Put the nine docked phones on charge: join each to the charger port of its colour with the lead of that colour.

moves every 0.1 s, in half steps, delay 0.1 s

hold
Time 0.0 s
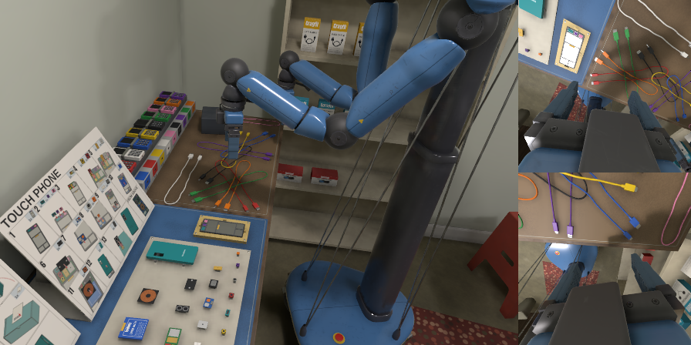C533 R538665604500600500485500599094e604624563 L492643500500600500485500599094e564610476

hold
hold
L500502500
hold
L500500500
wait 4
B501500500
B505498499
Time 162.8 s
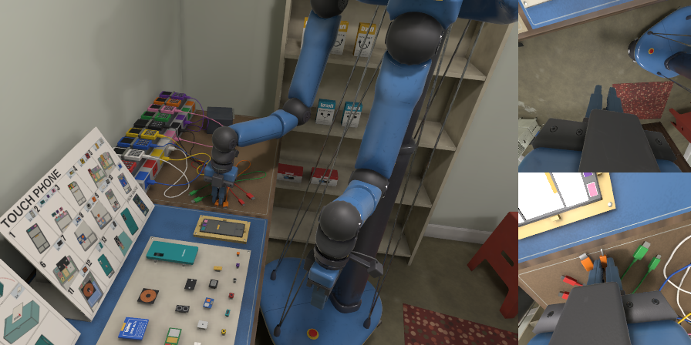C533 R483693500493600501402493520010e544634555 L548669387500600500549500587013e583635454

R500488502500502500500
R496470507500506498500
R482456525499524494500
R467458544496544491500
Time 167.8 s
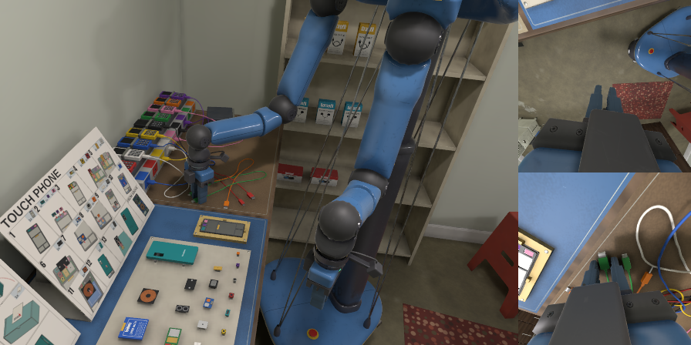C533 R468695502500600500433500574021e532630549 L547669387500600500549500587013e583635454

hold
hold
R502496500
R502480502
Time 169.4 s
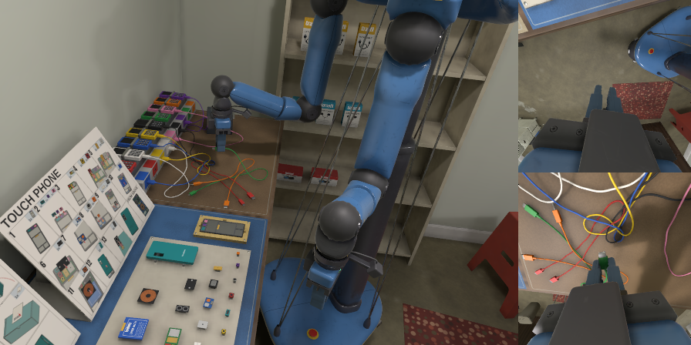C533 R481673553500600499478501597014e556636568 L547669387500600500549500587013e583635454

R472494604502516500500
R462498602502512498500
R457498601502510498500
R457498601502510500500
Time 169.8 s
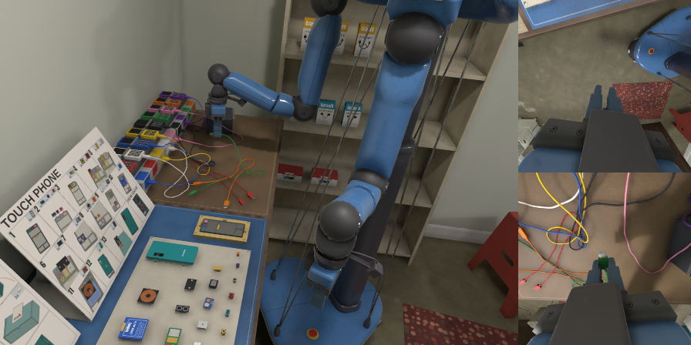C533 R474672575500600499489501599014e552636569 L547669387500600500549500587013e583635454

R457498601502510500500
R457498601502510500500
R457498601500510500500
R457498601500510500500
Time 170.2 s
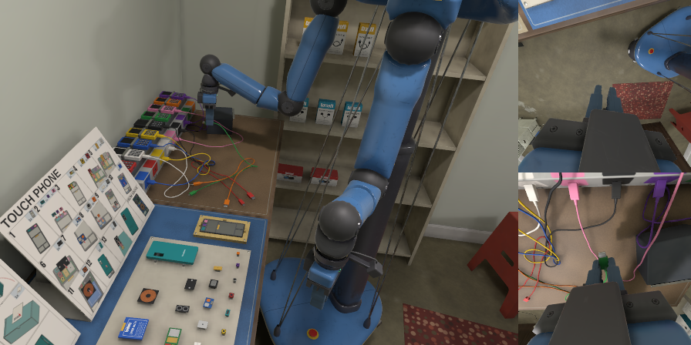C533 R465671597500600499497501600014e540634573 L547669387500600500549500587013e583635454

R457496601502510500500
R457496601502510500500
R457498601502510500500
R457498599502508502500
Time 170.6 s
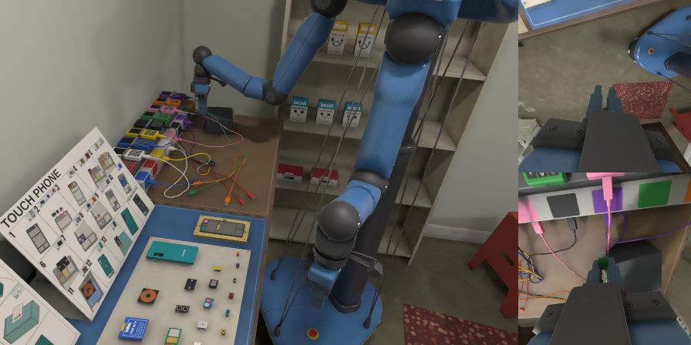C533 R455671620501600499504501600014e527629583 L547669387500600500549500587013e583635454

R460500595502508502500
R468518579502508500500
R475538556502506500500
R488552528
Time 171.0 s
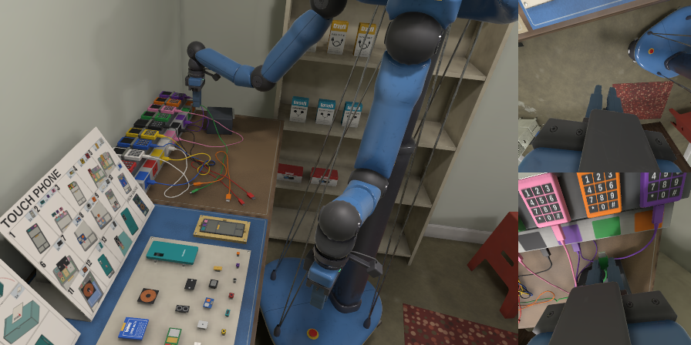C533 R448674638500600499511500599014e515621595 L547669387500600500549500587013e583635454

R496556507
R500548500
R500536498
R500522500
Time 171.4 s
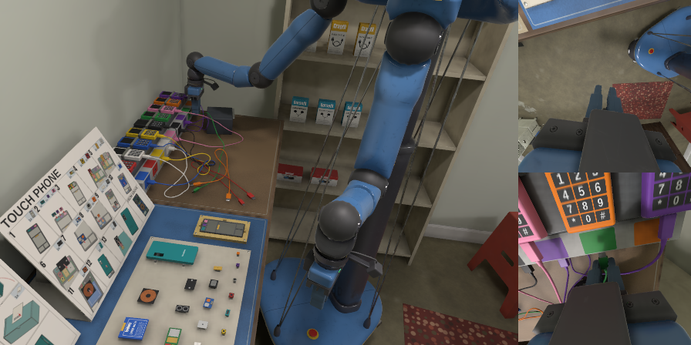C533 R447685641500600500511500599014e513619597 L547669387500600500549500587013e583635454

R500510500
hold
hold
R500500500
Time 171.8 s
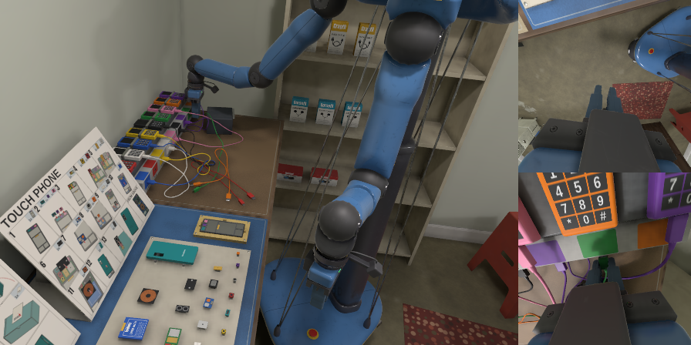C533 R447687641500600500511500599014e513619597 L547669387500600500549500587013e583635454

hold
hold
hold
hold
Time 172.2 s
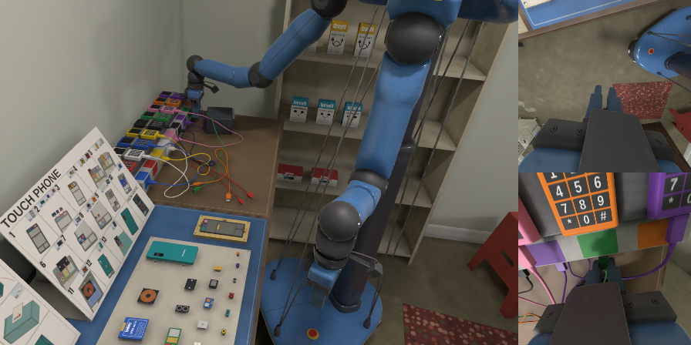C533 R447687641500600500511500599014e513619597 L547669387500600500549500587013e583635454

hold
R498498500
R494498501
R491498502
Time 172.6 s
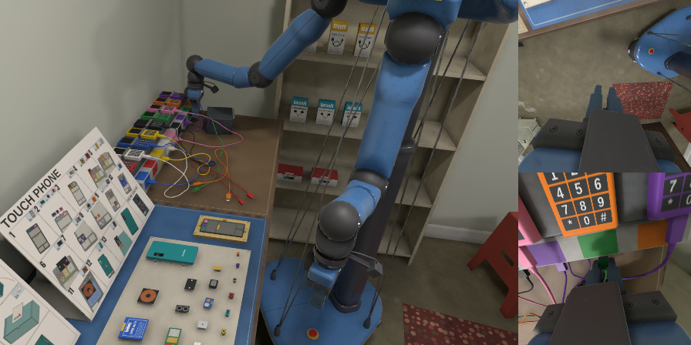C533 R446687641500600500511500599014e513619597 L547669387500600500549500587013e583635454

R487500501
R483498502
R479498503500500502500
R474500504501500506500
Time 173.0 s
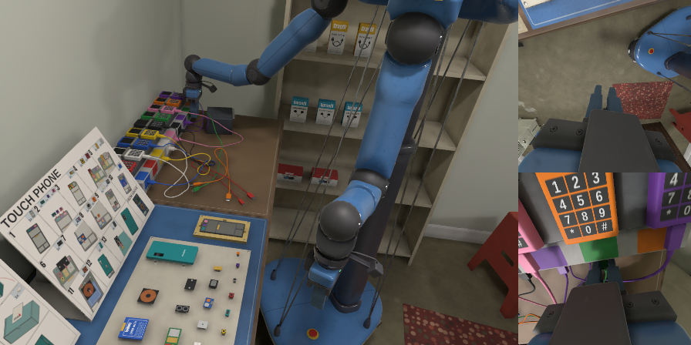C533 R445687641501600500511500599014e511617598 L548669387500600500549500587013e583635454

R472500504
R474498504
R474498504501500506500
hold
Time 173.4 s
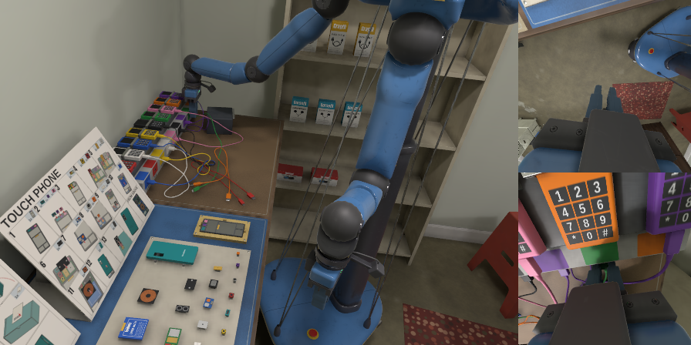C533 R444687641501600499511501599014e509615600 L548669387500600500549500587013e583635454

R485498503501500504500
R495498503502500502500
R500498500
R502498500
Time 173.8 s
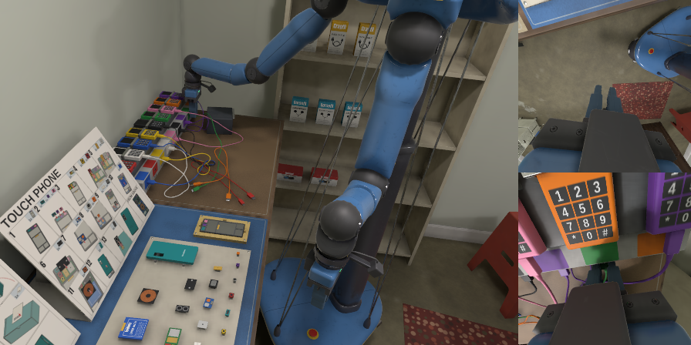C533 R444687641501600499511501599014e510616599 L547669387500600500549500587013e583635454

hold
hold
R500498498
R500498498500500500500
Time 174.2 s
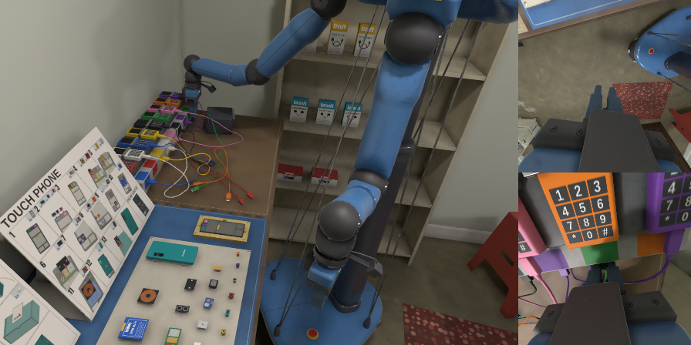C533 R444687641500600500511500599014e510617599 L547669387500600500549500587013e583635454

hold
hold
hold
hold
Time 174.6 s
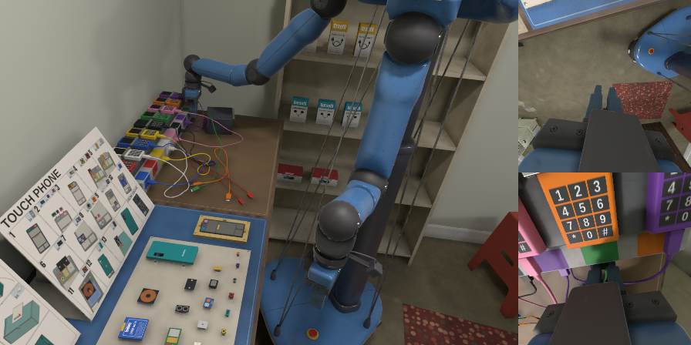C533 R444687641500600500511500599014e511617598 L547669387500600500549500587013e583635454

hold
hold
hold
hold
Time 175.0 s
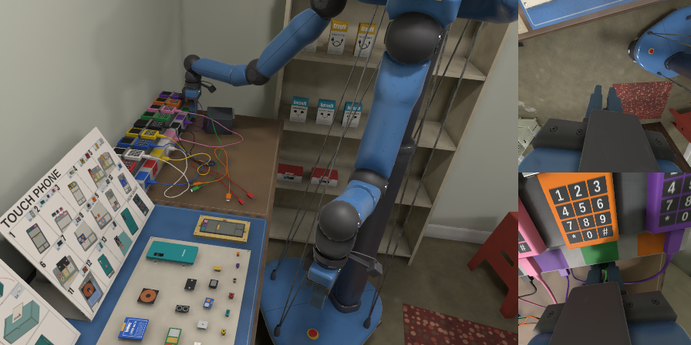C533 R444687641500600500511500599014e511617598 L547669387500600500549500587013e583635454

hold
hold
hold
hold
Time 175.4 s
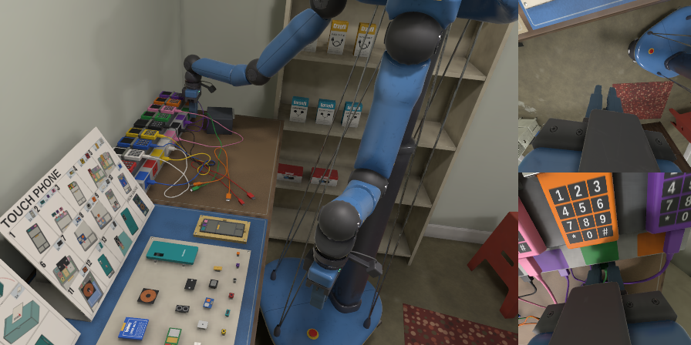C533 R444687641500600500511500599014e511617598 L547669387500600500549500587013e583635454

hold
hold
hold
hold
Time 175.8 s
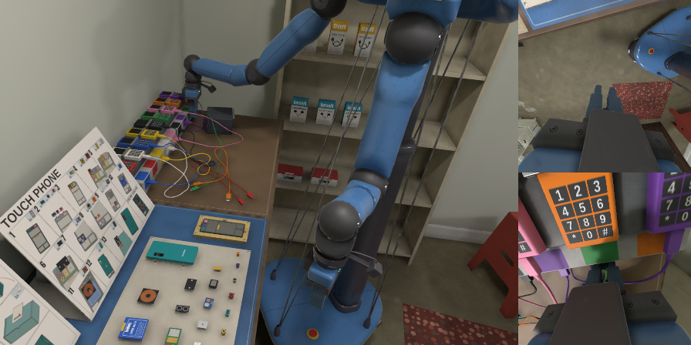C533 R444687641500600500511500599014e511617598 L547669387500600500549500587013e583635454

hold
hold
hold
hold
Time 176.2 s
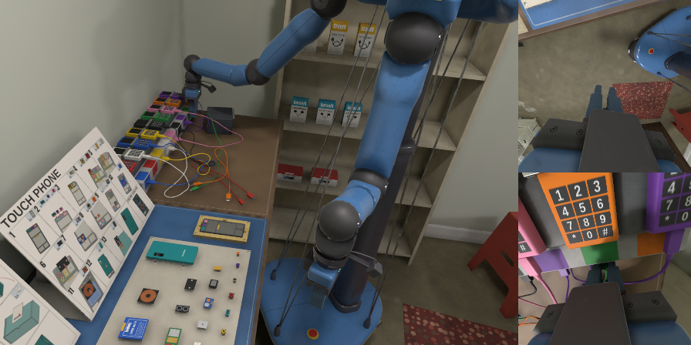C533 R444687641500600500511500599014e511617598 L547669387500600500549500587013e583635454

hold
hold
hold
hold
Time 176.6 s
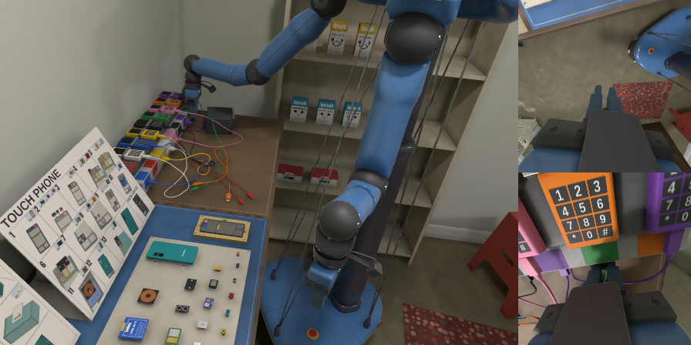C533 R444687641500600500511500599014e511617598 L547669387500600500549500587013e583635454

hold
R502498500500500500510
hold
hold
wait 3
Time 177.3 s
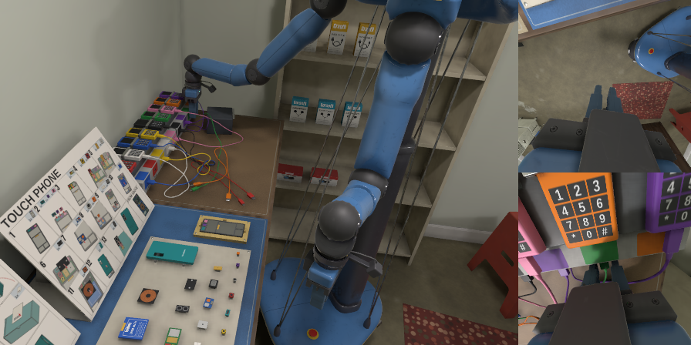C533 R444687641500600500511500599024e511617599 L547669387500600500549500587013e583635454

R502498500
R502482498
R502462498
R505438497500498500500
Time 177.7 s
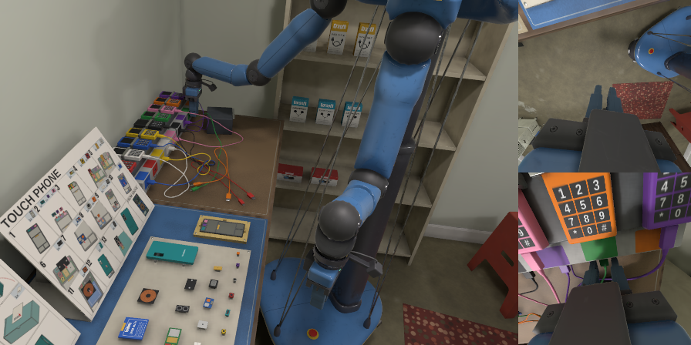C533 R444684641500600500511500599024e511617598 L547669387500600500549500587013e583635454

R509424488500494500500
R525446454500478500500
R543480418500460498500
R554496397500448498500
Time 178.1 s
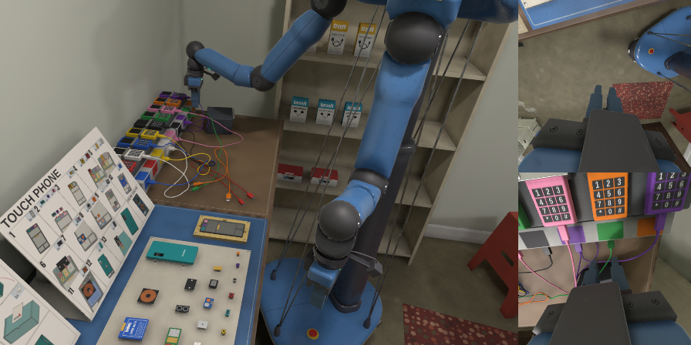C533 R448672634499600500499500600024e515621595 L547669387500600500549500587013e583635454

R556500390498444500500
R556502388498444500500
R556502390500444500500
R556500390500444500500
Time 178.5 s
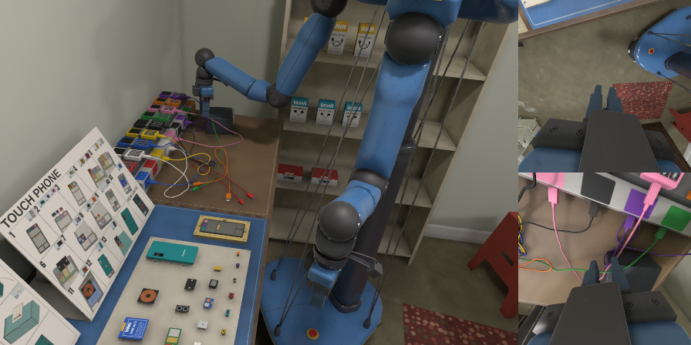C533 R460671610499600500459499591024e530631581 L547669387500600500549500587013e583635454

R556500390498444498500
R556502388498444498500
R556502388498444500500
R556500390498444500500
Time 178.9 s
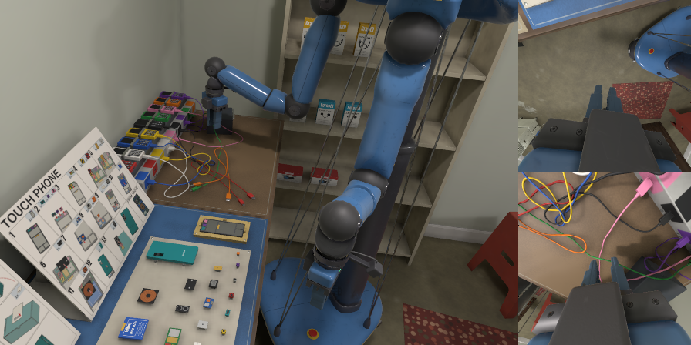C533 R472671585500600500425499566024e546635571 L547669387500600500549500587013e583635454

R556500390498444500500
R556502390498444500500
R556502390498444500500
R556502390500444500500
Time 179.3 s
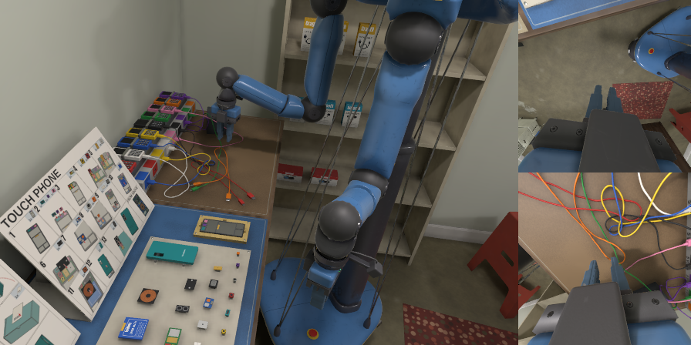C533 R485671561499600500404499529024e560636568 L547669387500600500549500587013e583635454

R556500390500444500500
R554500389498444498500
R554502389498444498500
R554508389498444500500
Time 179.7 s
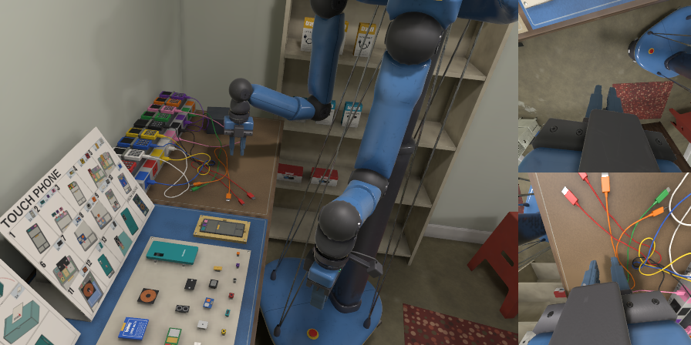C533 R497671537500600501401500487024e565636572 L547669387500600500549500587013e583635454

R553514391498446500500
R547530408498454498500
R537544428498464498500
R523542452498474500500
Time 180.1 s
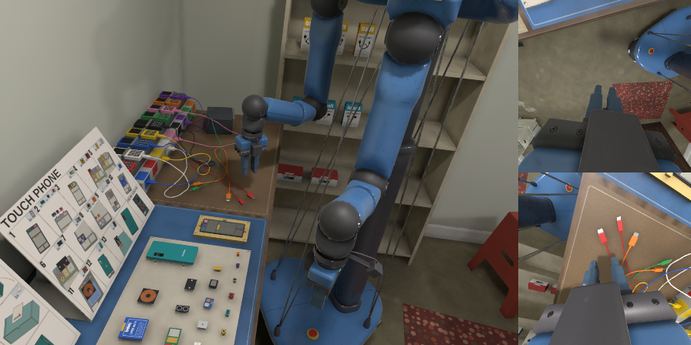C533 R508676516500600501413500451024e561636572 L547669387500600500549500587013e583635454

R512530472498484500500
R507518485
R504508493
R501502496498500500500
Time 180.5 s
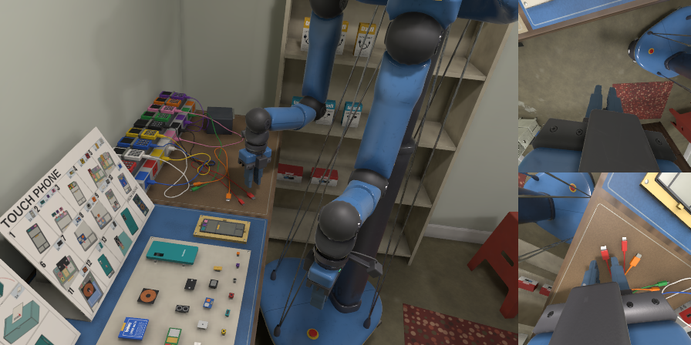C533 R510681510500600500418500443024e560636571 L547669387500600500549500587013e583635454

R500500498
hold
hold
R494518507500498500500
R491536512500496500500
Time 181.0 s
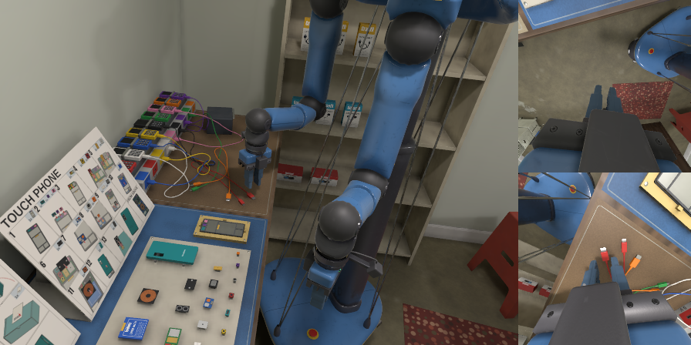C533 R510681510500600500418500443024e560636571 L547669387500600500549500587013e583635454

R491546512500494500500
R491550512
R494540509
R498522502500498502475
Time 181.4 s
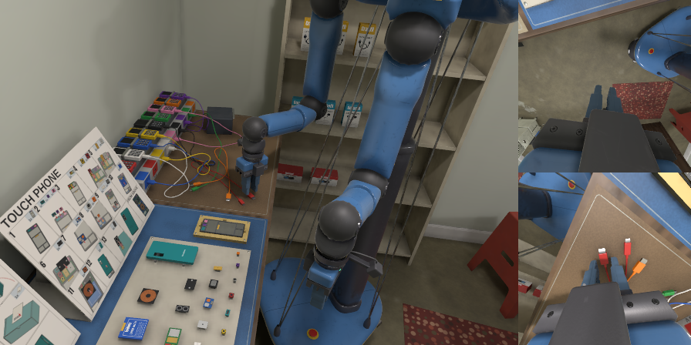C533 R508691512500600500420500440024e561636572 L547669387500600500549500587013e583635454

R500508500
R502502500500500500500
hold
R500496500
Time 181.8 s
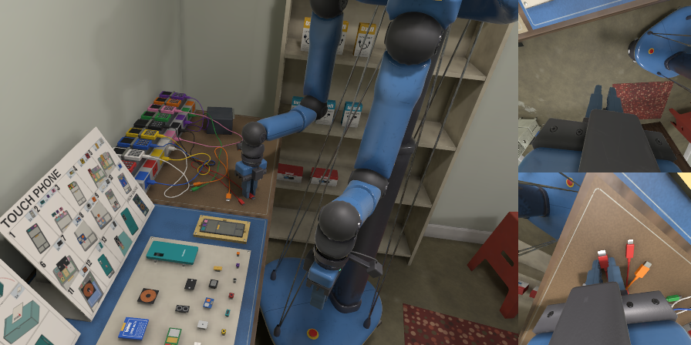C533 R508694512500600500420500439015e561636572 L547669387500600500549500587013e583635454

R498480500500502500500
R494462501500506500500
R477448503500522500500
R455438506500542500500
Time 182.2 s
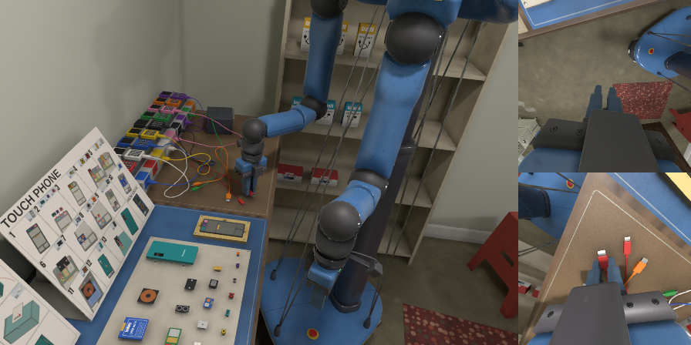C533 R507690513500600500419500441014e561636572 L547669387500600500549500587013e583635454

R435428508500560500500
R422426509500574498500
R411446511502584498500
R405472513502590500500
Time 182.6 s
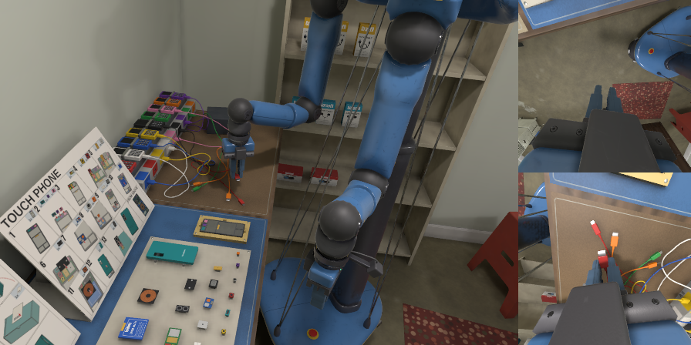C533 R494675514500600499402500481014e553636564 L547669387500600500549500587013e583635454

R403488513500592500500
R403496513500592500500
R403500513502592502500
R401500512502592502500
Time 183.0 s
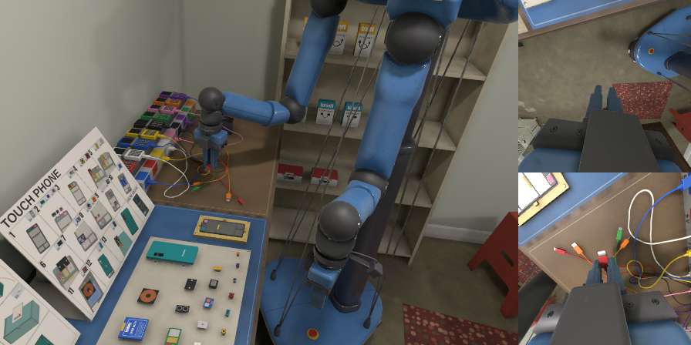C533 R473671517501600500413501550014e538633557 L547669387500600500549500587013e583635454

R403498513500592502500
R405498511500592502500
R414500509500582500500
R426502510500570500500
